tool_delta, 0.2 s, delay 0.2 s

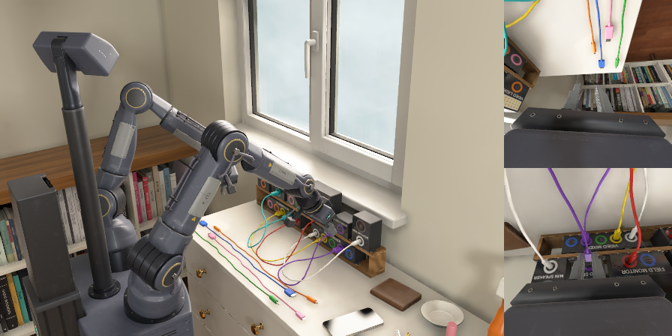R 210 811 1417, 45 84 30, -55 0 84, 13. L -150 778 1643, -18 84 51, -94 1 -34, 29. Base. Camera 927, -2 39 92, 100 4 0

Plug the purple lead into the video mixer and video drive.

R500500499500500500488 L451540529485500479500
